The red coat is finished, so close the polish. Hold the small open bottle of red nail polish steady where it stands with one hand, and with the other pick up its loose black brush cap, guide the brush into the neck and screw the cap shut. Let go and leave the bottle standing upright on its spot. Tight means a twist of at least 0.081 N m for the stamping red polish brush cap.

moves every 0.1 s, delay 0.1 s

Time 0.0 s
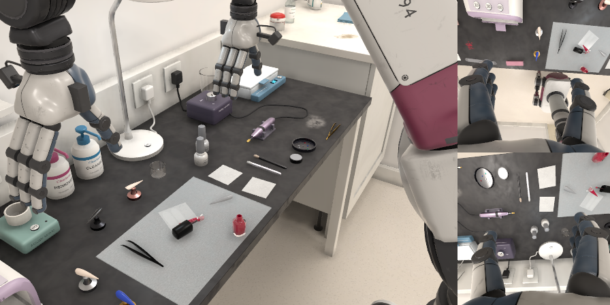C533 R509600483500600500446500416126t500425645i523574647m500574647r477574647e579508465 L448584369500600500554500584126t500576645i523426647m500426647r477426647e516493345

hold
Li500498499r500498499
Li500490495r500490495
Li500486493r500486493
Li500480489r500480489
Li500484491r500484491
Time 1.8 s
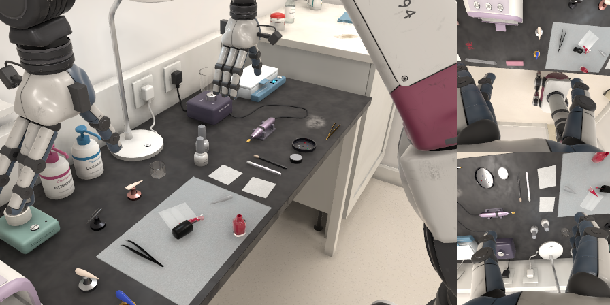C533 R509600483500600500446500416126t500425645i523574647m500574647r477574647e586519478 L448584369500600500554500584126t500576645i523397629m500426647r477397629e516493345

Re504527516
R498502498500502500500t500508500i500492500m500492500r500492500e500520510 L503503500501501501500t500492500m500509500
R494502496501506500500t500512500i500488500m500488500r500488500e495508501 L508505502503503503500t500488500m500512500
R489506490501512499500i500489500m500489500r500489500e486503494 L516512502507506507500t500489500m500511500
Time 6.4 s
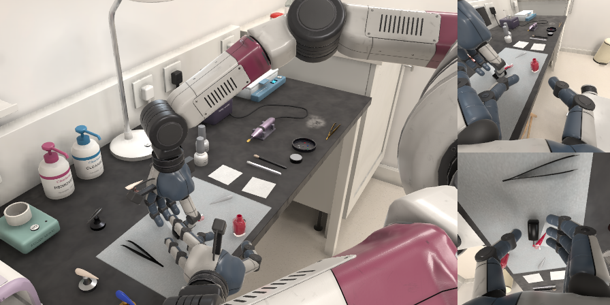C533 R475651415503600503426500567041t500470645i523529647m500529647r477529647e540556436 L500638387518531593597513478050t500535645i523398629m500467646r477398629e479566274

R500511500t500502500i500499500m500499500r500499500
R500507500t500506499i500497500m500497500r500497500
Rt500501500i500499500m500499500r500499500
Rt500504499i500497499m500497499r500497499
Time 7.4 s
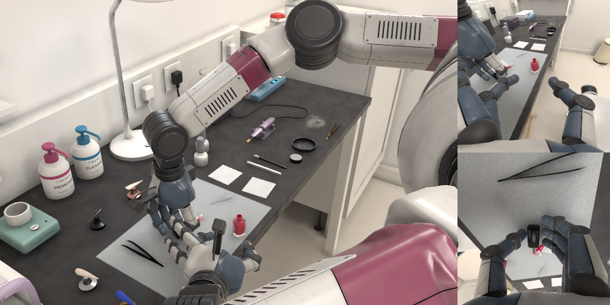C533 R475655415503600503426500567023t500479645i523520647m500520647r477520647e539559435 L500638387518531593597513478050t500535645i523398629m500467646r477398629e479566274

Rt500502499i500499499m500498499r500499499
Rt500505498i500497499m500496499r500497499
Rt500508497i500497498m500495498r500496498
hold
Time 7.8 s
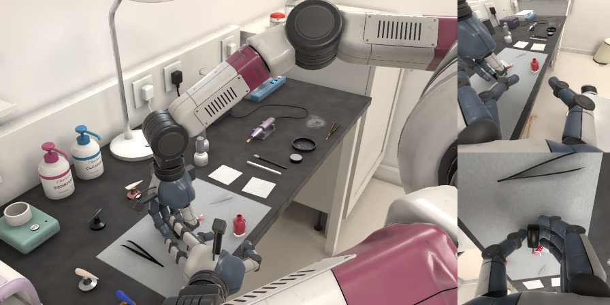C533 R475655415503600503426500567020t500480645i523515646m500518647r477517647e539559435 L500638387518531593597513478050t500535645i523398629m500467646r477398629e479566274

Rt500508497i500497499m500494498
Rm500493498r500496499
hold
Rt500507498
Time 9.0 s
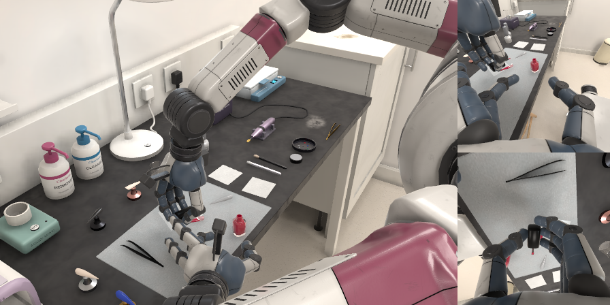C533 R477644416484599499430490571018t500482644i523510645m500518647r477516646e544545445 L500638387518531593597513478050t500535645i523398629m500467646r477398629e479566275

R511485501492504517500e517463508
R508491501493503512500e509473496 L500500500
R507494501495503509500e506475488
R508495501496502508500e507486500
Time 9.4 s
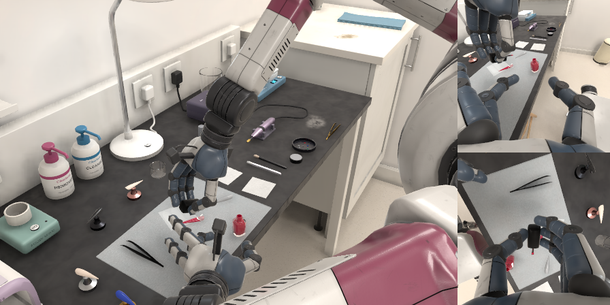C533 R481638416461592490438482576018t500482644i523510645m500518647r477516646e551528449 L500637387518531593597513478050t500535645i523398629m500467646r477398629e479566274

R510496500495502509500e513504528 L501500501
R510496500493503512500e523528559 L501502504500499500500
R508492501492503515500e531546570 L502502506500498501500
R510490501491504517500e539561569 L504502508499496501500
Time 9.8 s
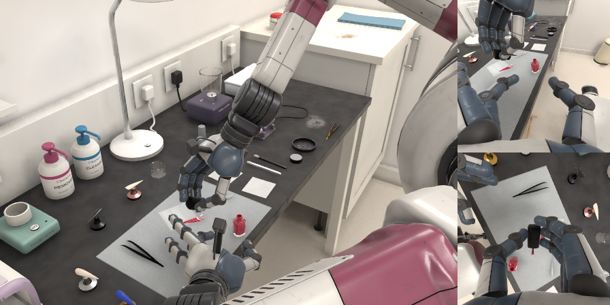C533 R485635416447583484443479580018t500482644i523510645m500518647r477516646e557529459 L501638388517531594597513478050t500535645i523398629m500467646r477398629e479567275

R513491502489504520500m500490496e548577563 L506504512499493500500e502519501
R513492504489504521500e551580550 L508505514499492500500e499518507
R510494505491504517500e543565530 L506504511499494500500e497510510
R507495499492502512500e540565517 L503503507499495500500
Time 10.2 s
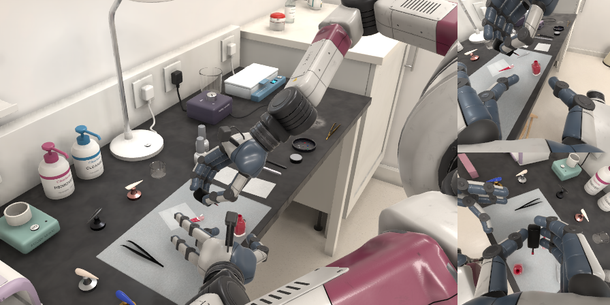C533 R490631416426563477454477586018t500482644i523510645m500518647r477516646e576558485 L503640393508533594598513487050t500535645i523398629m500467646r477398629e479573276

R506496498494501510500e546580508 L503503505500495500500
R508498503495502510500e551590497 L503504506500495500500
R508499504494502511500e554589484 L503503507500495500500
R508499503494501511500e553581473 L503502506500495500500
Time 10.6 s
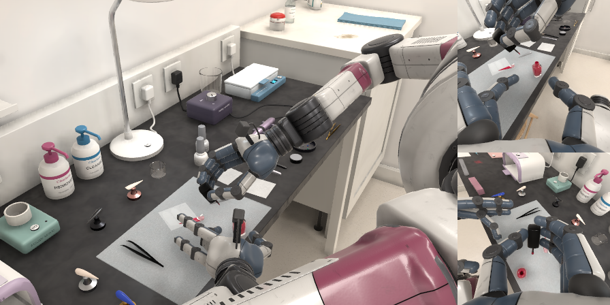C533 R493628416417549474460479589018t500482644i523510645m500518647r477516646e594589489 L504641396501533594599513494050t500535645i523398629m500467646r477398629e478575281

R509499504494502511500e550569466 L503502506500495500500
R510499503494502511500e544555464 L504503507500495501500
R512499502492502513500e546547462 L504504509500494501500
R518499502489502518500e553542457 L506505512501491500500
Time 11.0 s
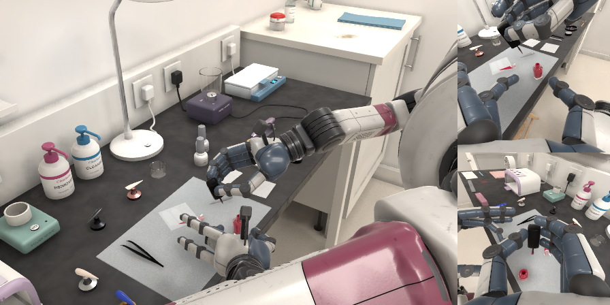C533 R497626417410533471464482592018t500482644i523510645m500518647r477516646e615618476 L506642399494533594599514502050t500535645i523398629m500467646r477398629e476576287

R522501503489502519500e554532460 L507506514501490500500
R523505504491501516500e545519469 L507506514501491500500
R519508502493501511500e533509478 L506505512502493501500
R514509501e521504487 L504504509
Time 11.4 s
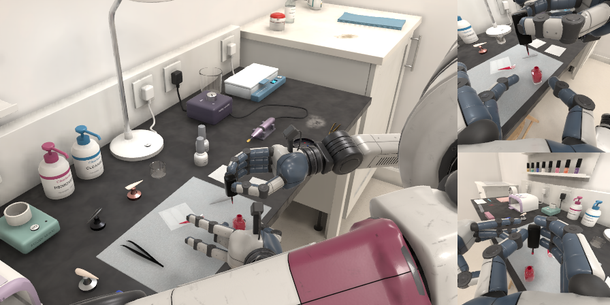C533 R506627419405507470469487594018t500482644i523510645m500518647r477516646e635630462 L508645404481532593598513515050t500535645i523398629m500467646r477398629e475583298

R509507500e512502493 L503502505501498500500
Re505501497 L501501502
hold
L500500500
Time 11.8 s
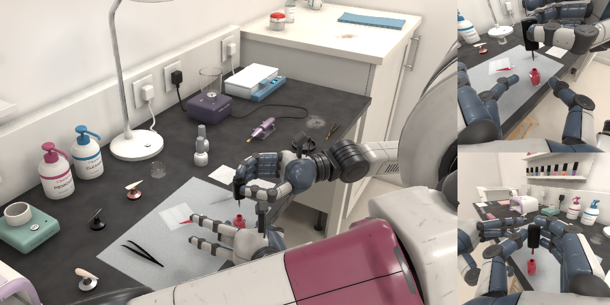C533 R509629419404503471470488595018t500482644i523510645m500518647r477516646e641631459 L509645406478530593597513518050t500535645i523398629m500467646r477398629e475587302

hold
hold
hold
R501500500
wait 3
R499501500 L499503503
R499502500 L498507507t500497500m500503500
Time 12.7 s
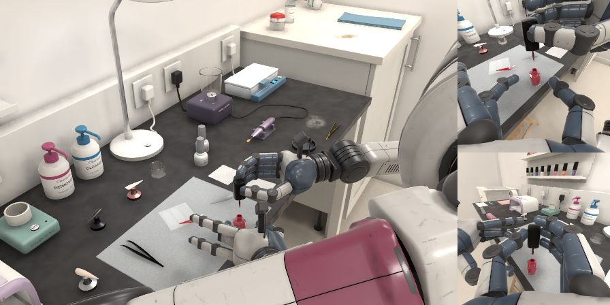C533 R510629419404503471470488595018t500482644i523510645m500518647r477516646e641631459 L509646406478530593597513518050t500535645i523398629m500467646r477398629e476587302

R500503501e501502497 L498513511i500501501m500505499r500501501
R500503501e501502497 L497517515499500500500i500500501m500503500r500500501
R500503500e500501498 L496515516t500495500m500505500
R499503500e500501498 L497512515
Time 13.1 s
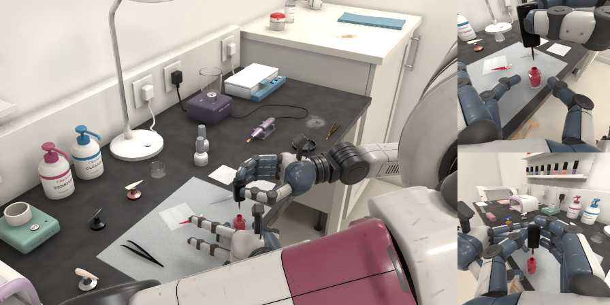C533 R509630419404503471470488595018t500482644i523510645m500518647r477516646e642631458 L508651412478531593597514518044t500532645i523397629m500470646r477397629e476590307

Re500501498 L498508511t500498500
R500501501 L498504507t500493499i500501501m500510498r500501501
Lt500498500i500498498m500503500r500498498
Lt500493499i500500499m500509498r500500499
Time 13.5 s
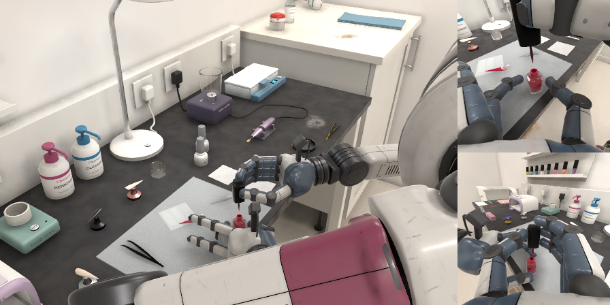C533 R509631419404503471470488595018t500482644i523510645m500518647r477516646e642632457 L507654416478531593597514518033t500528645i523400631m500477646r477400631e477592312

L500500500t500497500i500498498m500501501r500498498
Lt500496500m500503501
Lt500496501m500502502
Lm500504501
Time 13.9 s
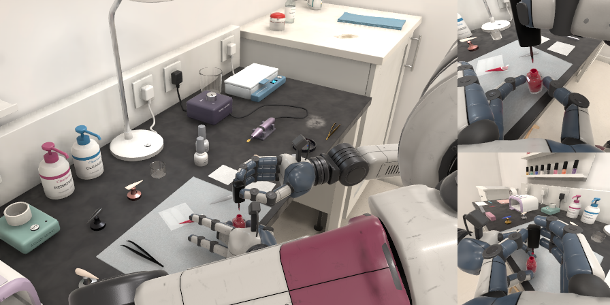C533 R509631419404503471470488595018t500482644i523510645m500518647r477516646e642632457 L507654416478531592597514518026t500524644i523401632m500480646r477401632e477592312

Lt500501500m500501500
Lt500497499i500498498m500507497r500498498
Lt500492497i500501501m500514494r500501501
Lt500488496i500504504m500518493r500504504
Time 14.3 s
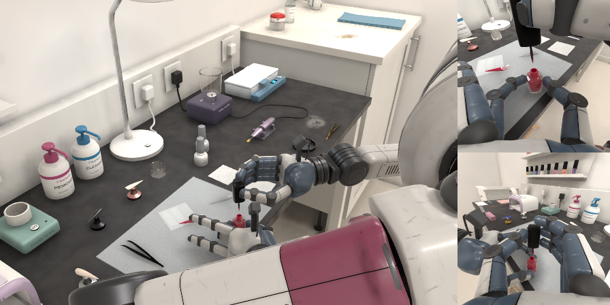C533 R509631419404503471470488595018t500482644i523510645m500518647r477516646e642632457 L507654416478531592597514518024t500523645i523401632m500482646r477401632e477592312

Li500506505m500516494r500506505
Rt500510496m500489496r500495499 Lt500488496i500507505m500516494r500507505
Li500507505r500507505
hold
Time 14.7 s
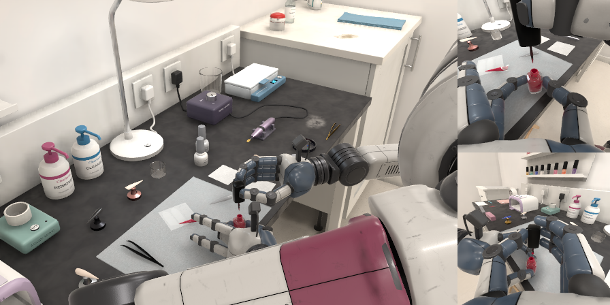C533 R509631419404503471470488595018t500482644i523510645m500518647r477516647e642632457 L507654416478531592597514518021t500521644i523407637m500483646r477407637e477592312

Li500505503m500517494r500505503
hold
Li500503502r500504502
Li500504502m500517493r500504502
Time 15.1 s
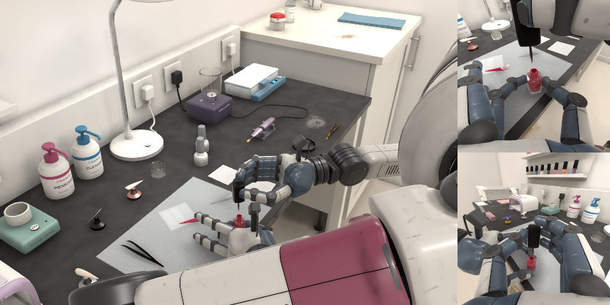C533 R509631419404503471470488595018t500482644i523510645m500518647r477516647e642632457 L507654416478531592597514518021t500521644i523413641m500483646r477413641e477592312

hold
Li500502501r500504502
R501502499500499501500 Li500503501r500504502
R502504499e502501498
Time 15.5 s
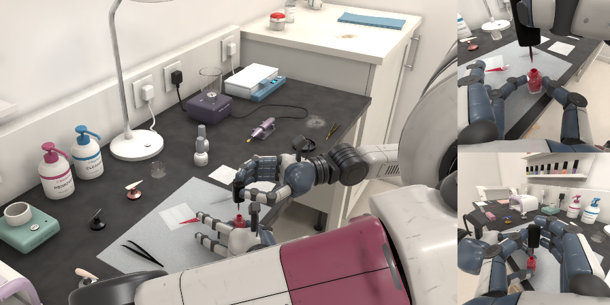C533 R509631419405503470470488595018t500482644i523510645m500518647r477516647e642632457 L507654416478531592597514518021t500521644i523416643m500483646r477417643e477592312

R502504499499500501500 Li500503501r500503501
R501504499499500501500 Li500504501r500503501
R501505500
R500506500
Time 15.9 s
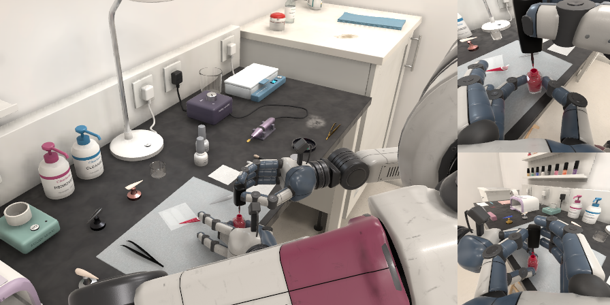C533 R510633419405502470470488595018t500482644i523510645m500518647r477516647e642632457 L507654416478531592597514518020t500521644i523421644m500483646r477421645e477592312

R500505499
R500505499
R500506500
R500506501
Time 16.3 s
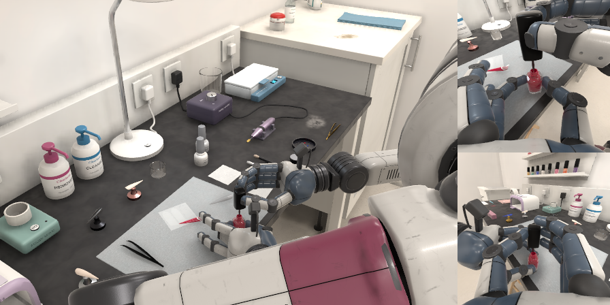C533 R510635418405502470470489595018t500482644i523510645m500518647r477516647e642632457 L507654416478531592597514518020t500521644i523422645m500483646r477422645e477592312

R500505501
R500505500
R500505500
R500506500
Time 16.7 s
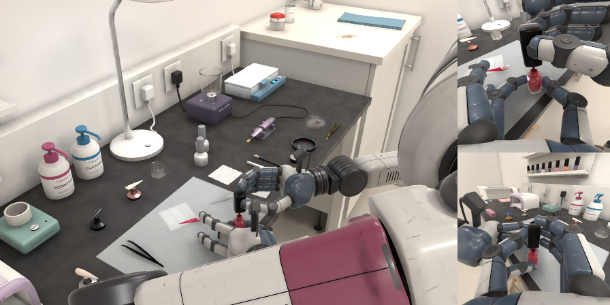C533 R510637419405502470470488595018t500482644i523510645m500518647r477516647e642632457 L507654416478531592597514518020t500521644i523422645m500483646r477422645e477592312

R500506500
R500505500
R500505500
R500505500
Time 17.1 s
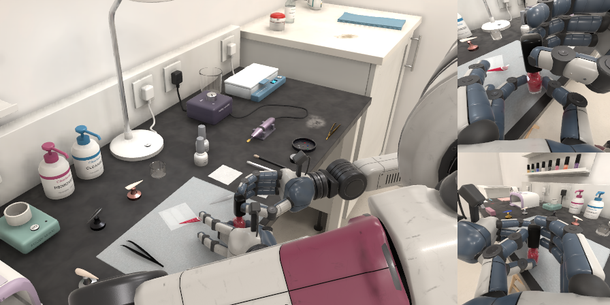C533 R510640419405502470470488595018t500482644i523510645m500518647r477516647e642632457 L507654416478531592597514518020t500521644i523422645m500483646r477422645e477592312

R500505500
R500504500
R500503500
R500503500
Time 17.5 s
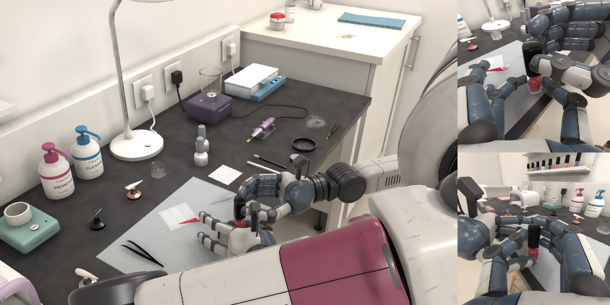C533 R510642419405502470470488595018t500482644i523510645m500518647r477516647e642632457 L507654416478531592597514518020t500521644i523422645m500483646r477422645e477592312

R500503500
R500503500
R500503500
R500503500
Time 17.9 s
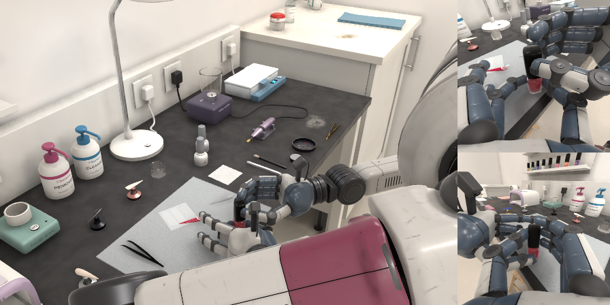C533 R510643419405502470470488595018t500482644i523510645m500518647r477516647e642632457 L507654416478531592597514518020t500521644i523422645m500483646r477422645e477592312

R500502500
hold
hold
hold
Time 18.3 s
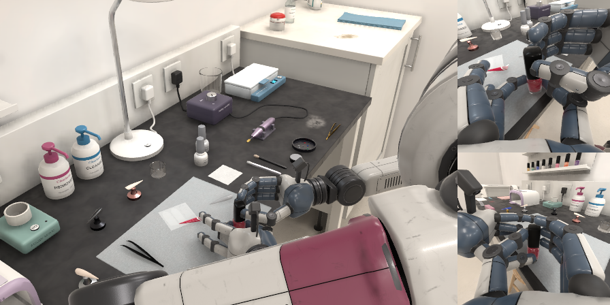C533 R510643419405501470470488595018t500482644i523510645m500518647r477516647e642632457 L507654416478531592597514518020t500521644i523422645m500483646r477422645e477592312

Rt500506498m500493498r500496499
Rt500501500m500498500r500499500
Rt500499500i500501500m500501500r500501500
Rt500498500i500503500m500502500r500503500
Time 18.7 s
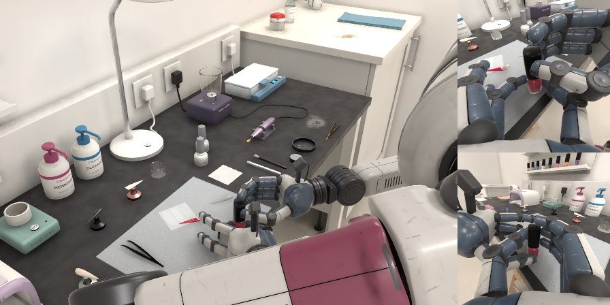C533 R510643419405501470470488595019t500482645i523510645m500519647r477517647e642632457 L507654416478531592597514518021t500521644i523422645m500483646r477422645e477592312

Rt500497499i500504500m500503499r500504499
Rt500494500i500508501m500505500r500506500
Rt500490500i500513501m500508500r500508500
Rt500493501i500512501m500505500
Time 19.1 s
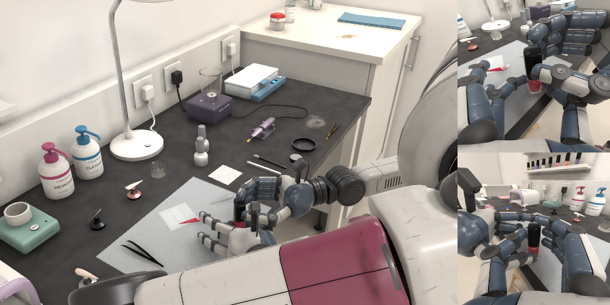C533 R510644419405502470470488595027t500478644i523515645m500523647r477521647e642632457 L507654416478531592597514518020t500521644i523422645m500483646r477422645e477592312

Ri500509501
hold
R500500500501500499500
R500499500502500495500
